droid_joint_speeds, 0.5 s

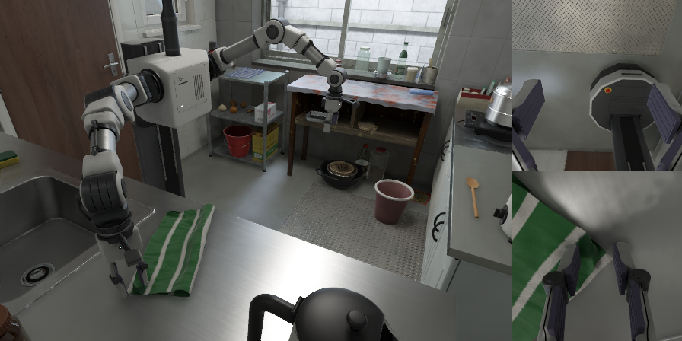R joints 113 50 33 -14 -64 -22, 565 -762 28, 16 -6 -99, -36 -93 0, 33. L joints 123 0 68 0 -55 0, 680 247 46, 0 0 -100, 0 -100 0, 96. Torso joints 643. Camera 1020 -1051 582, -41 76 -50, 88 48 1

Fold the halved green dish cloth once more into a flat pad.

[-0.14, -0.02, -0.11, 0.14, -0.09, -0.06, 0.76, 0.00, 0.00, -0.01, 0.00, 0.00, 0.00, 0.00, 0.000]
